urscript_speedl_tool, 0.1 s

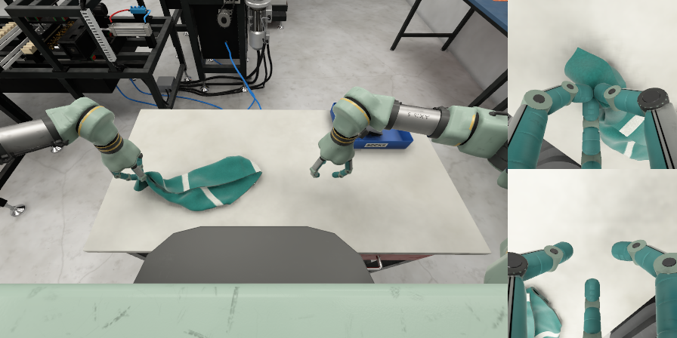R 218 557 353, 0 100 0, 0 0 -100, 46, tips 0 -31 146, 27 16 146, -26 15 146. L -355 578 343, 0 100 0, 8 0 100, 1, tips 0 11 143, 7 -4 143, -5 -5 142. Base. Head 0 57. Camera 1506, 0 84 54, 100 0 0

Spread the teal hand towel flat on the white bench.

speedl(in_tool([0.000, 0.000, 0.000, 0.00, 0.00, 0.00]), a=5) # right
rq_move(173) # right
set_thumb([0.000, 0.000, 0.000]) # right
set_index([0.000, 0.000, 0.000]) # right
set_middle([0.000, 0.000, 0.000]) # right
speedl(in_tool([-0.069, 0.020, -0.108, -0.10, 0.00, 0.01]), a=5) # left
rq_move(231) # left
set_thumb([0.000, 0.000, 0.000]) # left
set_index([0.000, 0.000, 0.000]) # left
set_middle([0.000, 0.000, 0.000]) # left
set_base([0.000, 0.000, 0.00])
set_head([0.00, 0.00])
